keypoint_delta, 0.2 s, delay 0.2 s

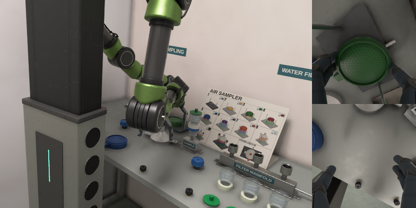R 43 477 1064, 0 100 0, 100 0 -2, 122, tips 0 -70 145, 12 69 147, -12 69 147. L 161 544 1439, 0 100 0, 99 0 15, 98, tips 0 57 145, 12 -59 147, -12 -59 147. Base. Camera 582, 3 30 95, 100 -9 0

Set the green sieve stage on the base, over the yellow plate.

R500500500504500499495500500t500500500i500500500m500500500 L499503500487499498514500502t500498500i500501500m500501500 B500500500
